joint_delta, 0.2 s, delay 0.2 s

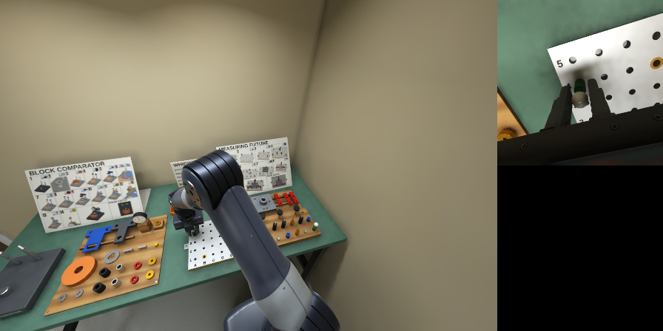R joints -33 49 82 0 49 32, 475 266 21, 0 0 -100, 1 -100 0, 24. Torso joints 545. Base. Camera 25 133 706, 76 -20 -61, -25 -97 0

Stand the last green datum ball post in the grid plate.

R529406535501558471500 B500500500
